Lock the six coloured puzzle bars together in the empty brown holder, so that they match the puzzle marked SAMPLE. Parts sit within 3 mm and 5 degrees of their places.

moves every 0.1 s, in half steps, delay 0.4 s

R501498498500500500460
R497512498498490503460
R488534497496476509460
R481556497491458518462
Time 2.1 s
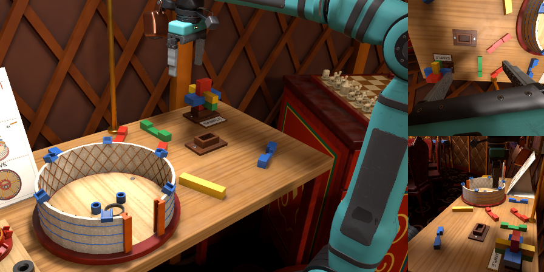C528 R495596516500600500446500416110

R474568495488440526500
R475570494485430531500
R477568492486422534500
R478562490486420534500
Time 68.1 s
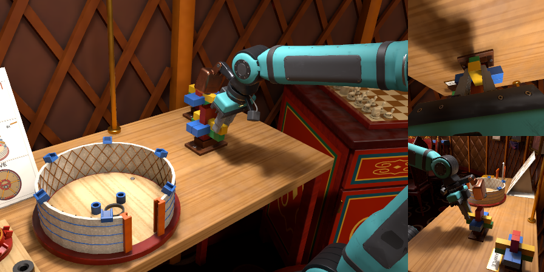C528 R520634508474592530424500434023

hold
hold
R503498499
hold
hold
R503498499500500500516
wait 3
R506484494
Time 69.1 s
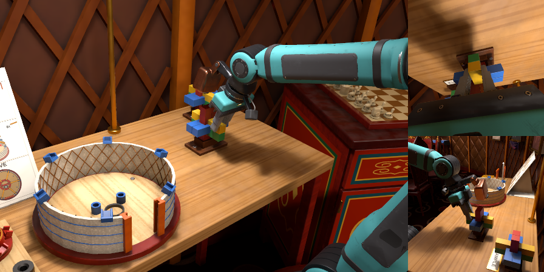C528 R519634509474592530424500434023

R515460484
R527434470500500500540
R539414454500500500540
R550406444500500500531
R554408437
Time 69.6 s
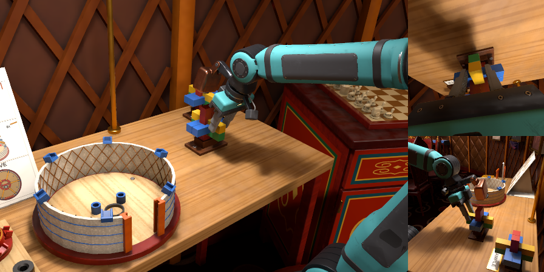C528 R519634509474592530424500434039

R556420439
R552432441
R541450455
R526470471
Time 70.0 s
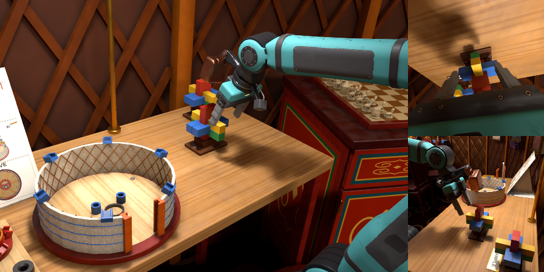C528 R524624504474592530424500434079

hold
hold
hold
R501498498
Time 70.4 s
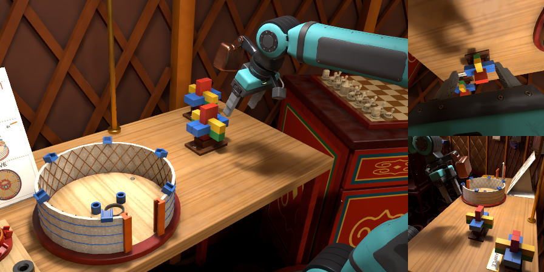C528 R531613495473591531425500434080

hold
hold
hold
hold
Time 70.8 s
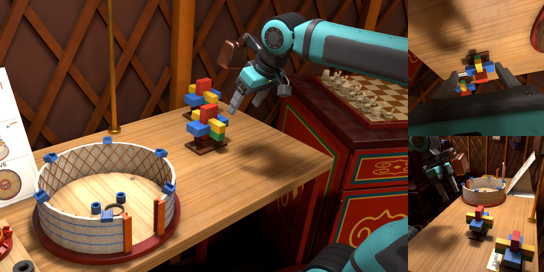C528 R533611494474592530425500434080

hold
hold
hold
hold
